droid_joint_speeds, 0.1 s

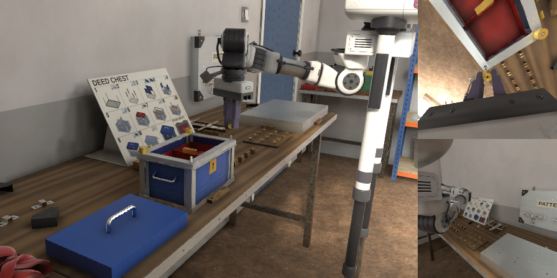R joints -29 100 -80 80 99 -101 -139, 443 541 176, 0 0 -100, 94 -35 0, 19. Torso joints 575. Base. Camera -20 1523 445, 46 -84 -28, -88 -48 2

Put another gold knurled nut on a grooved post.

[-0.03, -0.03, -0.02, -0.04, -0.03, 0.01, -0.05, 1.00, 0.000, 0.000, 0.000, 0.00]
